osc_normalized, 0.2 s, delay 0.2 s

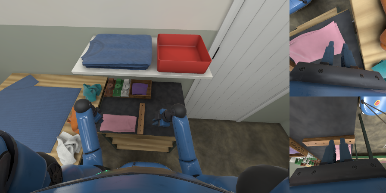R 403 -47 98, 11 43 -90, -99 0 -12, 15. L 408 318 80, 12 -2 -99, 55 83 5, 23. Head 3 54. Camera 103 4 794, 58 3 -81, 5 -100 0

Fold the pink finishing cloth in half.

[0.028, -0.117, -0.009, 0.048, 0.042, 0.003, 0.67, 0.029, 0.007, -0.032, -0.030, 0.048, 0.199, 0.41, 0.000, 0.000]
